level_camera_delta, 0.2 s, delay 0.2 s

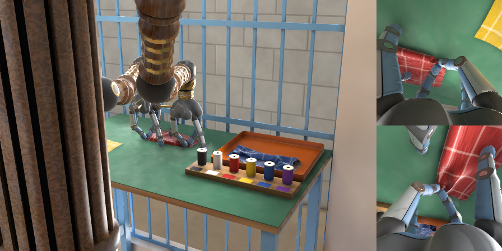R -17 619 1568, 1 100 -2, 85 0 53, 0, tips 0 -11 177, 124 0 174, 0 8 174, -116 0 177. L -183 618 1658, 0 100 0, -84 0 -54, 0, tips 0 11 178, 117 0 176, 0 -7 174, -117 0 176. Base. Camera 618, -1 33 94, 100 2 0

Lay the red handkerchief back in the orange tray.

R500497500t500521486i505500497m500474481r501500500 L500496501500500500500t500478485i498500501m500525481r502500501 B500500500
